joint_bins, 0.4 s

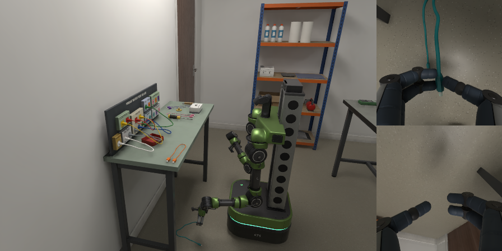R joints 43 -5 136 -53 -115 -99, 250 -518 382, 9 -28 -95, 85 52 -7, 26, tips 0 -22 130, 12 21 131, -12 21 131. L joints 20 -10 104 33 -85 79, 443 307 162, 21 20 -96, 26 -95 -15, 6, tips 0 13 126, 12 -11 129, -12 -10 130. Torso joints 33. Base. Camera 154 1718 1544, 23 -90 -37, -97 -25 0

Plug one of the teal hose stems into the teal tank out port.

128 128 128 128 128 128 53 128 128 128 128 128 128 128 128 128 120 119 160 82 107 28 0 128 128 128 128 128 128 128 128 128 128 128 128 128
